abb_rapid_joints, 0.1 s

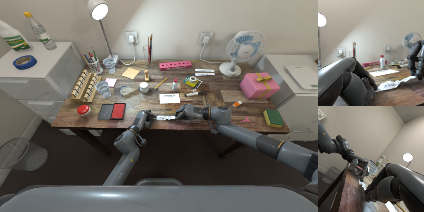R joints 18 57 -58 88 -18 41 55, 470 -105 27, 15 60 -78, 19 76 62, 0, tips 16 40 125, 24 49 124, 6 50 126, -13 42 60. L joints -19 7 -27 93 -45 9 75, 486 29 7, 45 -63 -64, -83 -4 -55, 0, tips 24 -44 81, 23 -46 123, 6 -44 75, -13 -40 67. Torso joints 639. Base. Head 0 55. Camera 121 0 633, 58 0 -82, 0 -100 0
T_ROB_R: MoveAbsJ [17.6,57.0,-58.2,87.6,-18.0,41.0,54.8], vmax, fine, tool0;
T_ROB_R: g_MoveTo 0.0;
T_ROB_R: Set_thumb [15.6,40.4,125.2];
T_ROB_R: Set_index [23.6,48.9,124.3];
T_ROB_R: Set_middle [5.6,50.1,125.7];
T_ROB_R: Set_ring [-13.4,41.6,60.0];
T_ROB_L: MoveAbsJ [-19.2,7.1,-26.7,92.9,-44.9,9.2,75.3], vmax, fine, tool0;
T_ROB_L: g_MoveTo 0.0;
T_ROB_L: Set_thumb [23.6,-43.6,80.6];
T_ROB_L: Set_index [23.4,-46.0,123.4];
T_ROB_L: Set_middle [5.6,-43.8,75.3];
T_ROB_L: Set_ring [-13.1,-40.4,66.6];
Set_torso [639.1];
Set_base [0.0,0.0,0.0];
Set_head [-0.1,54.9];

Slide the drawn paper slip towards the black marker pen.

T_ROB_R: MoveAbsJ [17.7,57.0,-58.2,87.3,-17.9,41.3,54.8], vmax, fine, tool0;
T_ROB_R: Set_thumb [17.0,51.5,121.5];
T_ROB_R: Set_index [23.6,45.9,123.3];
T_ROB_R: Set_middle [5.6,45.1,122.7];
T_ROB_R: Set_ring [-13.2,41.3,60.2];
T_ROB_L: MoveAbsJ [-19.4,7.0,-26.6,92.0,-44.9,9.2,74.9], vmax, fine, tool0;
T_ROB_L: Set_thumb [23.8,-43.8,80.0];
T_ROB_L: Set_index [22.4,-29.5,114.6];
T_ROB_L: Set_middle [5.6,-44.2,75.5];
T_ROB_L: Set_ring [-13.1,-40.4,66.5];
